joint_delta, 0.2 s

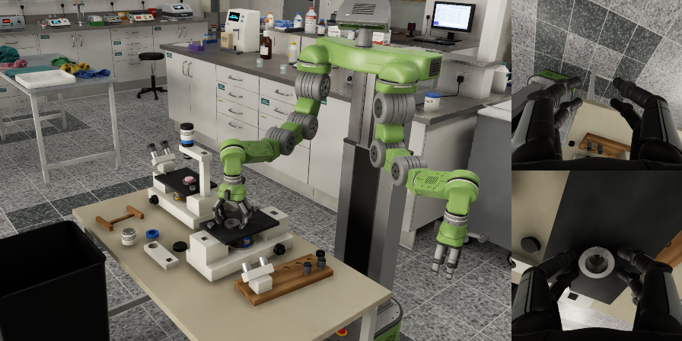R joints -19 26 47 33 131 133 29, 604 -21 152, 0 0 -100, -51 86 0, 58, tips 18 -36 147, 18 38 146, -18 40 146, -18 -37 146. L joints 61 -1 80 32 122 146 -99, 312 605 186, 0 0 -100, 94 33 0, 45, tips 19 31 146, 18 -30 147, -18 -31 146, -18 30 147. Torso joints 656. Base. Camera 1471 1190 976, -57 -72 -39, -79 62 2

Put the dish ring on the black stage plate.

R499501504498495505497501t500500500i500500501m500497500r500501500 L500500500500500500500499t500500500i500500500m500500500r500500500 B500500500
